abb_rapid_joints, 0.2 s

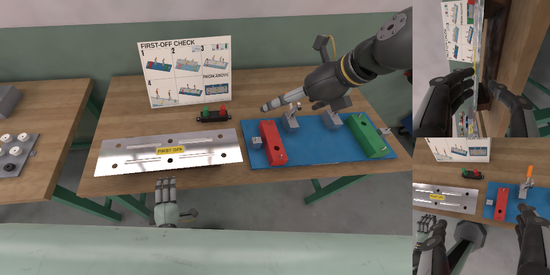R joints 121 64 -94 138 -77 9 -121, 453 -208 365, 37 23 -90, 34 -93 -10, 126, tips 0 -75 145, 23 74 147, 0 74 147, -23 74 147. L joints -36 20 -54 118 65 7 0, 326 141 75, 96 15 -22, -22 -3 -97, 26, tips 0 22 145, 23 -21 147, 0 -21 147, -23 -21 147. Torso joints 810. Base. Camera 122 1 704, 54 2 -84, 3 -100 0
T_ROB_R: MoveAbsJ [121.1,64.3,-93.7,137.7,-77.1,9.4,-121.3], vmax, fine, tool0;
T_ROB_R: g_MoveTo 126.1;
T_ROB_R: Set_thumb [0.0,-75.3,145.1];
T_ROB_R: Set_index [23.0,73.6,146.7];
T_ROB_R: Set_middle [0.0,73.6,146.7];
T_ROB_R: Set_ring [-23.0,73.6,146.7];
T_ROB_L: MoveAbsJ [-35.8,20.3,-54.3,118.2,64.9,7.1,-0.5], vmax, fine, tool0;
T_ROB_L: g_MoveTo 25.7;
T_ROB_L: Set_thumb [0.0,22.2,145.0];
T_ROB_L: Set_index [23.0,-21.1,146.6];
T_ROB_L: Set_middle [0.0,-21.2,146.6];
T_ROB_L: Set_ring [-23.0,-21.2,146.6];
Set_torso [810.3];
Set_base [0.0,0.0,0.0];

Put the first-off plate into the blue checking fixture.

T_ROB_R: MoveAbsJ [121.1,64.3,-93.7,137.7,-77.1,9.4,-121.4], vmax, fine, tool0;
T_ROB_L: MoveAbsJ [-35.2,20.1,-54.1,118.1,64.7,6.8,-0.6], vmax, fine, tool0;
T_ROB_L: g_MoveTo 24.8;
T_ROB_L: Set_thumb [0.0,21.2,145.0];
T_ROB_L: Set_index [23.0,-21.5,146.8];
T_ROB_L: Set_middle [0.0,-21.5,146.8];
T_ROB_L: Set_ring [-23.0,-21.5,146.8];
